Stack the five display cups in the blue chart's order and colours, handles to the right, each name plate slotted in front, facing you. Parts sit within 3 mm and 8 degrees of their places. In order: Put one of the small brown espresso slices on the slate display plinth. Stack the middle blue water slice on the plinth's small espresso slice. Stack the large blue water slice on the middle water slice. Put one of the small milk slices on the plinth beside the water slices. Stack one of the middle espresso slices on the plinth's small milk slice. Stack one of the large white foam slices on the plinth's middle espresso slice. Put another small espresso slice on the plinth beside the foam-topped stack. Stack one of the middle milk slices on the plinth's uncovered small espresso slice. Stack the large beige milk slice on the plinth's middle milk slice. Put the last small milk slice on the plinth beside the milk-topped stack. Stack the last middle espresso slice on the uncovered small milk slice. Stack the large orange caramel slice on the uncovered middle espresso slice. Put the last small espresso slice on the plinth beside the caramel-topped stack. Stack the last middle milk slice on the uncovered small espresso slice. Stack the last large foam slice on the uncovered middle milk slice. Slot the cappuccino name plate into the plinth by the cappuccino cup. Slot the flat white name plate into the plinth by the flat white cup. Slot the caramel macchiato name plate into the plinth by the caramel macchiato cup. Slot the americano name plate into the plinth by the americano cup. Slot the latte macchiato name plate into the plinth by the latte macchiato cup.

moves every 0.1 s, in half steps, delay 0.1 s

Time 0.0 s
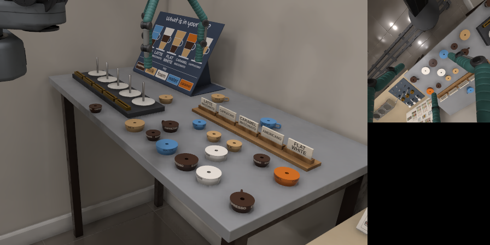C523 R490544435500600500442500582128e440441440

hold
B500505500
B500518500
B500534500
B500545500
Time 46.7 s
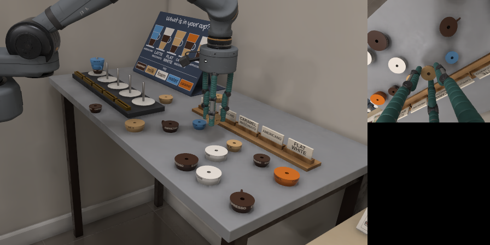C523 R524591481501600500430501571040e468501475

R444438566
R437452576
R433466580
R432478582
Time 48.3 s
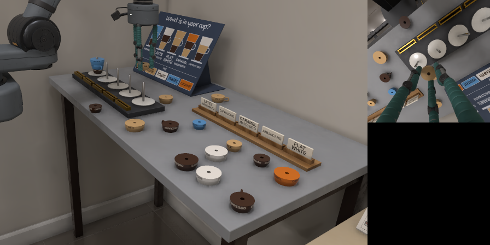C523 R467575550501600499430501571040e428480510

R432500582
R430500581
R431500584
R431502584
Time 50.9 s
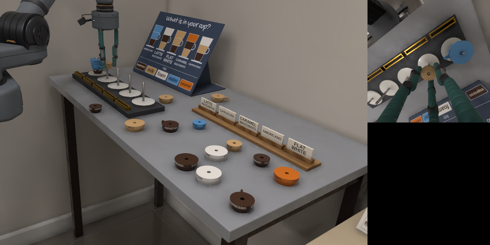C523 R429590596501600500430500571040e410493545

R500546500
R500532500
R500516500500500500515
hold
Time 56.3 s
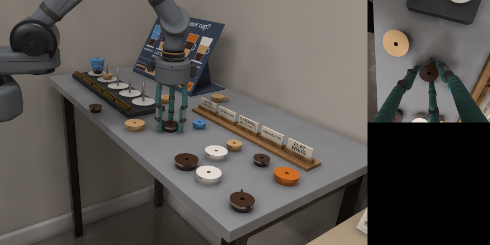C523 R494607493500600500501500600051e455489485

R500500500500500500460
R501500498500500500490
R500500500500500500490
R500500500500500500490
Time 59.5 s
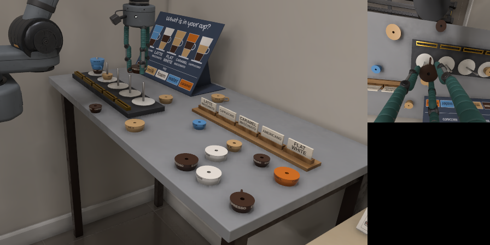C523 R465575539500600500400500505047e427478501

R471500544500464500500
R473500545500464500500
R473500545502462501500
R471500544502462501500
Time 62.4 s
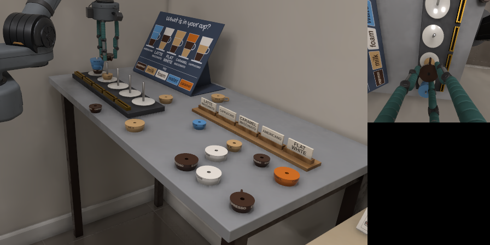C523 R429580597500600500491500400047e413494541

hold
R499506497
R497512496500502500500
R497516496
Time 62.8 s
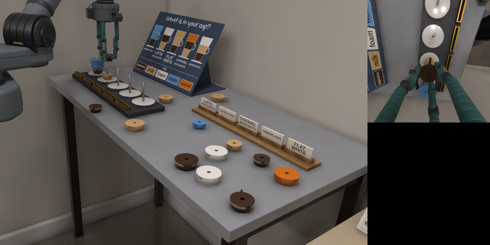C523 R429581597500600500491500400047e413494541

R499518497
R500526500
R500538500
R500548500
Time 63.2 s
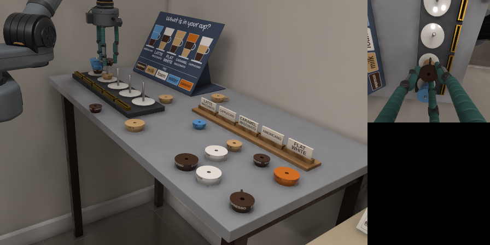C523 R429586596500600500490500400047e413495542

R500546500
R500534500
R500518500500500500517
hold
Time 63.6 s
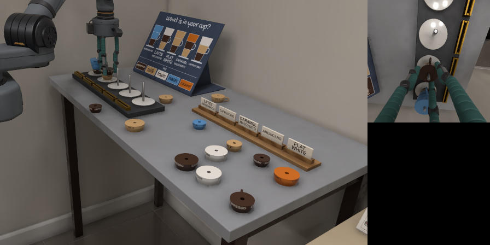C523 R429595596500600500490500400047e414498544

R500502500
hold
hold
hold
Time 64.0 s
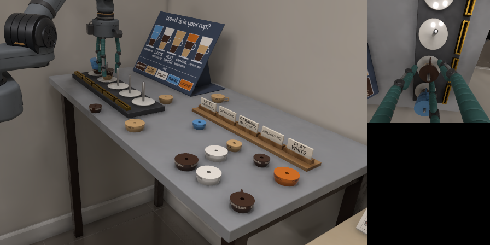C523 R429595596500600500490500400064e414498544

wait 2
R500484500
R502464496
R516444477500504500500
R531436455500508500510
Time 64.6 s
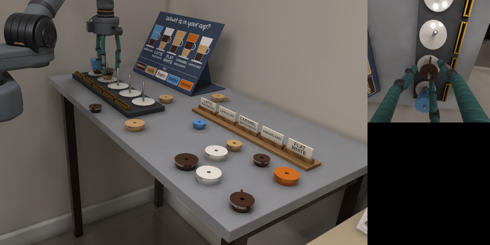C523 R429592596500600500491500400064e414497543

R548448430500510500500
R557466417500512500500
R562480412498514499500
R560488412497514501500
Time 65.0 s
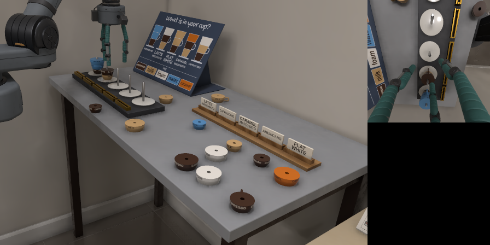C523 R438581582500600501483501401074e418488530

R560492412497514501500
R561494410497516501500
R562498408500516500500
R562500408500514500500
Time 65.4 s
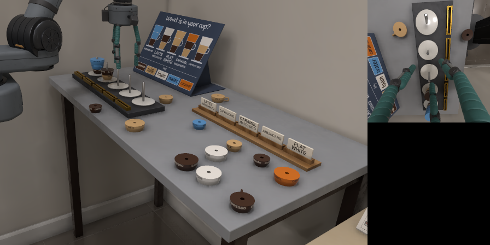C523 R451579563500600500472500404074e424482516

R564500409498514499500
R563500411498514499500
R561500410497514501500
R561500410497514501500
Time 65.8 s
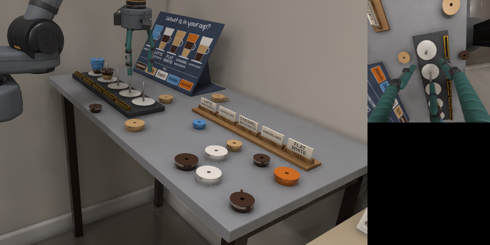C523 R465579543500600500462500408074e430480502

R563500411500516500500
R563500411500516500500
R562500408498514499500
R563500411498514499500
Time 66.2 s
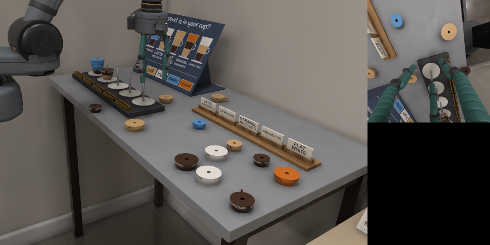C523 R478578523500600500452500412074e436479491

R563500411498514499500
R563500411498514499500
R561500410500514500500
R562502408501516498500
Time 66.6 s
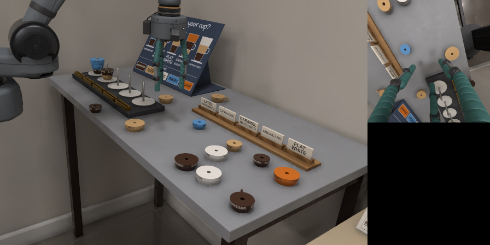C523 R492578503500600500443499418074e443481481

R564502409499516497500
R563504411498514499500
R563508411498514499500
R563510411500514500500
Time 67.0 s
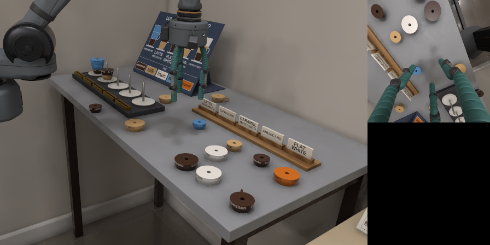C523 R505579483499600500434499425074e452485472

R561514410501514498500
R560520412499514497500
R556530420499512497500
R549538433499510497500
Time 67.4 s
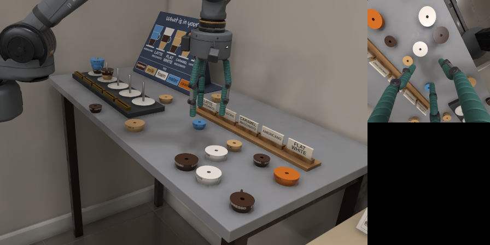C523 R518582464499600500426499433074e462493461

R531542455498506499500
R515538479
R505530498499500497500
R501522503
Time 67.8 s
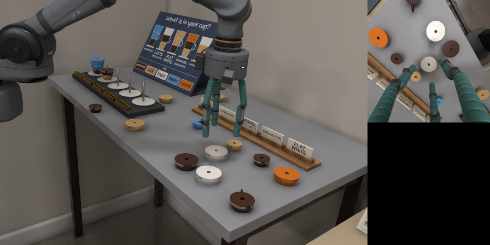C523 R525591453499600500423499436074e469502456

hold
R500502500
R500500500
hold
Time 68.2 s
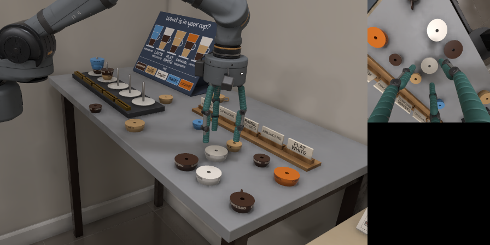C523 R526594453500600499423500436074e469502456

hold
R500514500
R498532499500502500500
R496550498502502501500
R496558498502502501460
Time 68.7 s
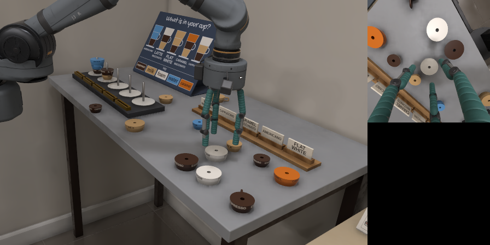C523 R525597453500600499423500437074e470503456

R498546499501500498460
R500526500501500498460
R500510500500500500460
R500502500500500500460
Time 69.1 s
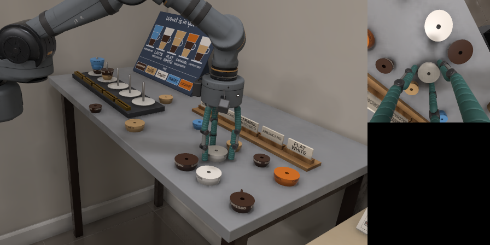C523 R525607453500600501422500437060e472507455

R500502500500500500490
R500502500500500500490
R500502500500500500490
hold
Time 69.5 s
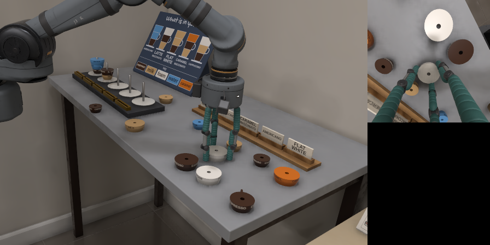C523 R525607453500600501422500437055e472507455

hold
hold
R500486500
R499466502
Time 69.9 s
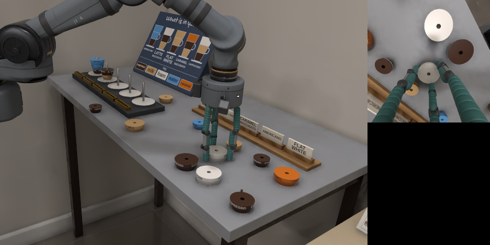C523 R525607453500600501422500437055e472507455

R495434506
R487414516
R476410535
R464422554
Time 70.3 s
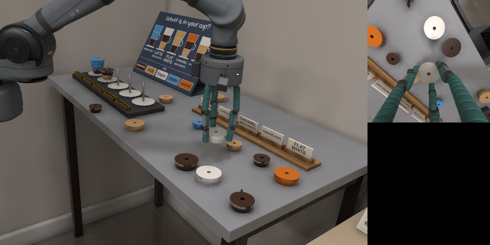C523 R523592455501600501422501437055e468500456

R453438571
R447454579
R443466583
R442476585
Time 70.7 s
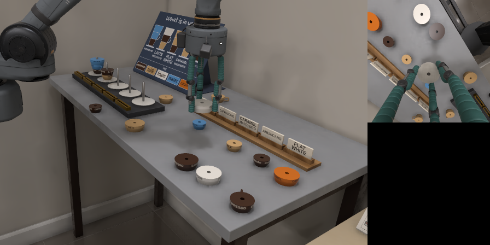C523 R513579471501600500422501437055e458489464

R440484588
R440490588
R440496588
R441498587
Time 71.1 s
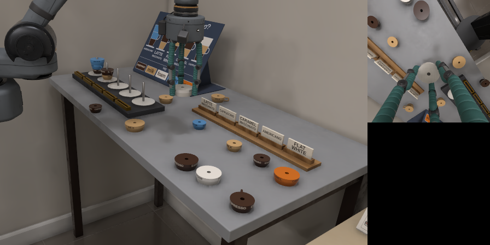C523 R500576490501600500422501437055e447482474

R440500588
R440500588
R440500588
R441500587
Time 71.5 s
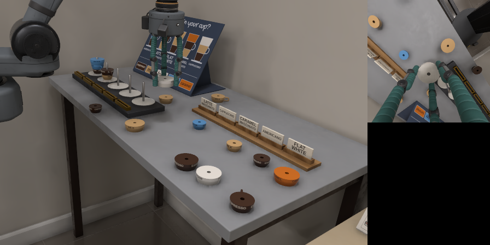C523 R487576509501600500422501437055e439479483

R441498587
R438500588
R440500588
R440500588
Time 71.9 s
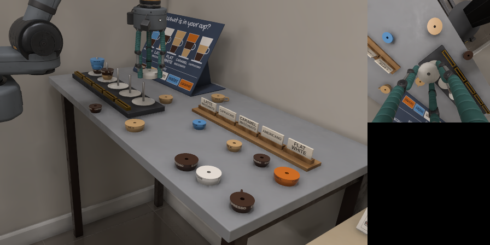C523 R474576528501600500422500437055e433478493

R441500587
R441500587
R440498588
R440500588
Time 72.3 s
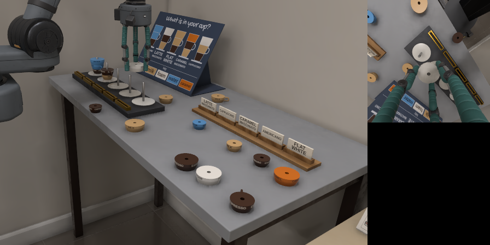C523 R461576547500600500422500437055e427479504

R441500587
R441500587
R440500588
R441502587
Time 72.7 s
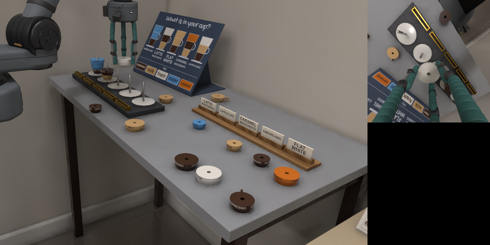C523 R449576567500600500422500437055e422481517

R441502587
R441502587
R445504582
R452506572
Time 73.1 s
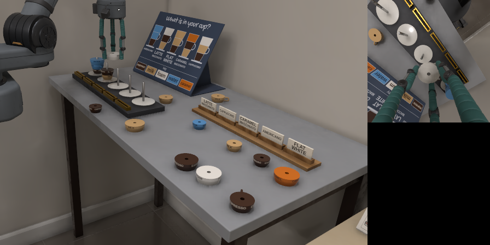C523 R436576586500600500422500437055e415486531

R465510552502500501500
R478512531
R491514513
R498516504
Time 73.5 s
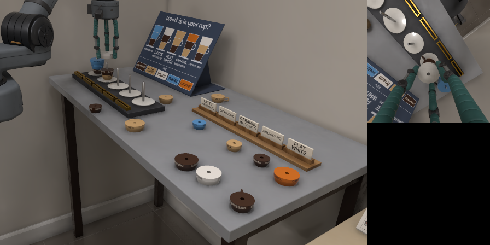C523 R429579596500600500422500437055e411492541

R500512500
hold
hold
hold
hold
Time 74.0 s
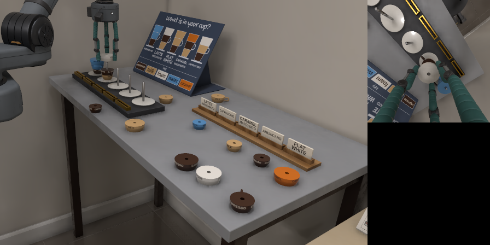C523 R429581596500600500422500437055e411492541

hold
R500504500
R500508500
R500512500
R500518500
R500530500
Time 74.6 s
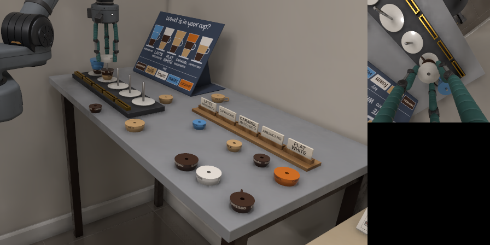C523 R429582596500600500422500437055e412493542

R500538500
R500532500
R500520500500500500516
hold
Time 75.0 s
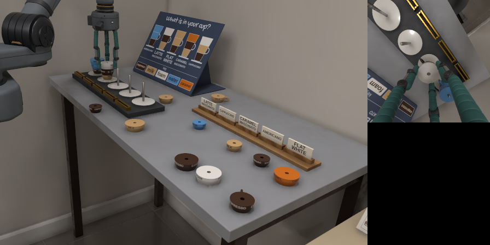C523 R429589596500600500422500437055e412495543

hold
hold
hold
hold
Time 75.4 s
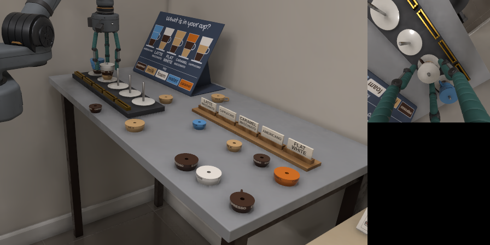C523 R429590596500600500422500437071e412495544

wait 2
R500484500
R501468494500500500485
R502456470
R503452441
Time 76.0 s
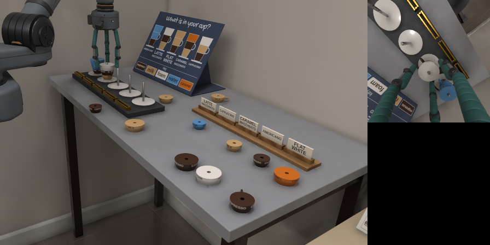C523 R429587596500600500422500437070e412494542

R505462415
R506478400
R506490395
R506496394
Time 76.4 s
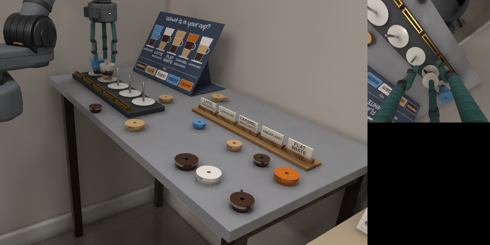C523 R430579579501600501422501437056e412483527

R505498393
R505500393
R506504395
R506508395
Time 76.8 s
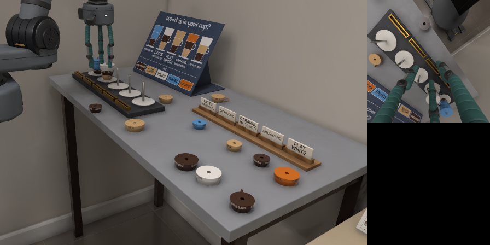C523 R431578556501600501422501437056e412475507

R506514395
R506522400
R505536413
R504546430e519502476
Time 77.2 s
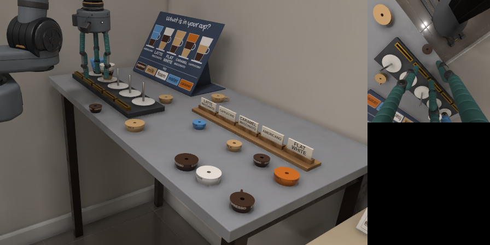C523 R432581533500600501422501437056e411472490

R503546459e527506496
R502538483497500501500e523508512
R500528496e518508518
R499520502e512506513
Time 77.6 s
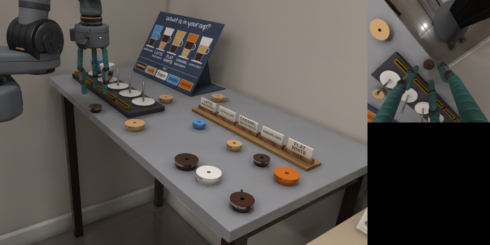C523 R432591523500600500422500437056e415473488

R500510500e508504506
R500504500e504502500
Re504500497
hold
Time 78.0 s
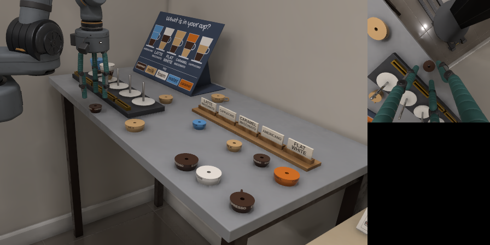C523 R432594523500600500422500437056e417474490

hold
hold
R500514500
R500530500e514512516
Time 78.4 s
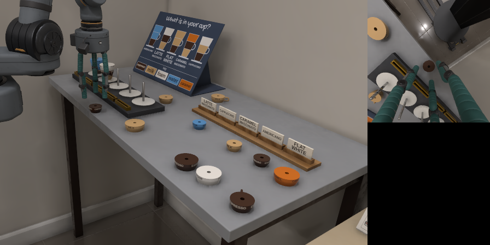C523 R432594523500600500422500437056e417474490

R500548500e521520524
R500556500501502498460e520526532
R499544502503502499460e514522525
R499526502502500501460e509514513
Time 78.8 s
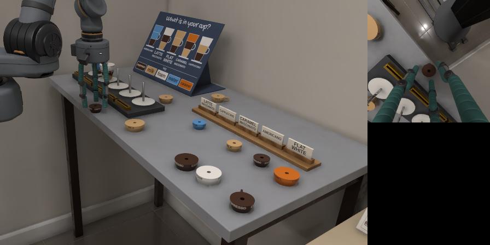C523 R432603523500600499422500437056e421479496

R500510500500500500460e504506506
R500502500500500500460
R500500500500500500490
R500500500500500500490
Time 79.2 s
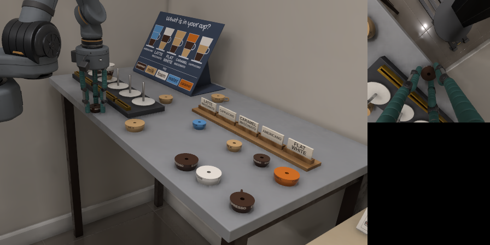C523 R432607524500600500422500438039e422481498

R500500500500500500490
hold
hold
R500484500
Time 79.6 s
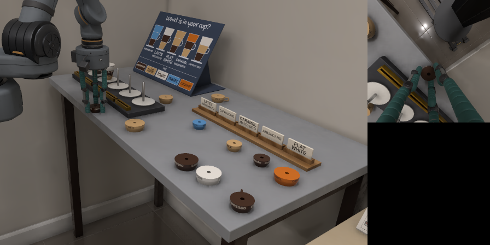C523 R432607523500600500422500438038e422481498

R499464502e488486461
R500434504
R502412510
R506404528
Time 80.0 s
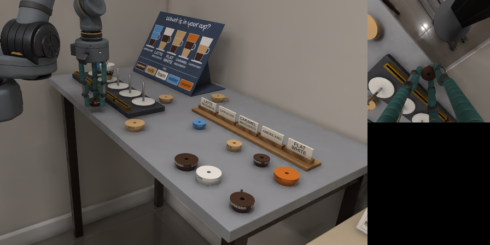C523 R432599524501600500422500438038e420478491

R508410547
R512428569
R517448587
R520470599
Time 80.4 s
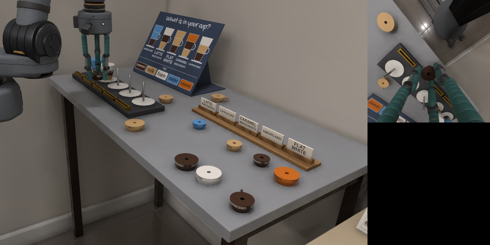C523 R434580533500600500422500438038e417474487

R520486606
R522496607
R523500606
R521504600
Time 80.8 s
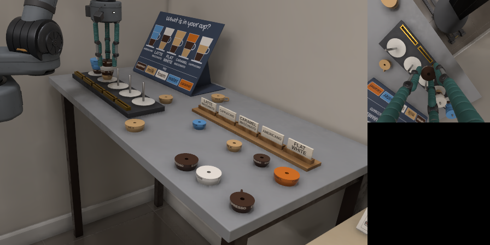C523 R438575555500600499422499438038e420479505

R518508589
R512512564
R507516539
R504518518
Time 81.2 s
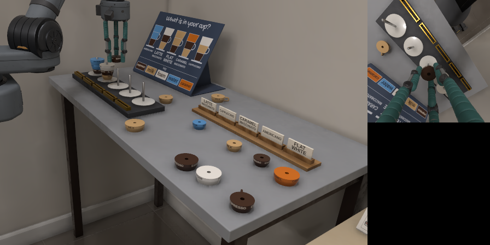C523 R442577574500600499422499438038e422487521

R502518505
R500512500
R500504500502500501500
R500500500
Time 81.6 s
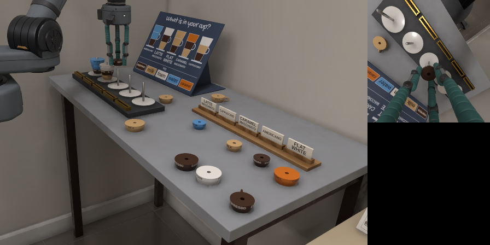C523 R443580576500600500422500438038e423489524

hold
hold
R500506500
R498510499
